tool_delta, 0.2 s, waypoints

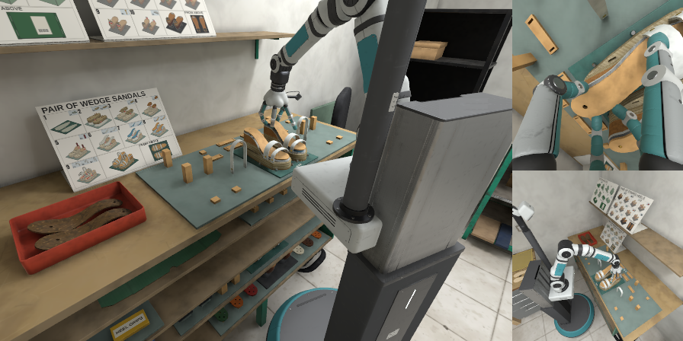R 82 411 1126, -8 99 14, -67 5 -74, 47, tips 0 -35 147, 100 -33 140, 19 25 146, -18 23 146, -89 -29 145. Base. Camera 543, 1 51 86, 100 -2 0

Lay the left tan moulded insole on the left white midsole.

R499500502500501500485t500512495i501500500m499490497r500491498l500500500
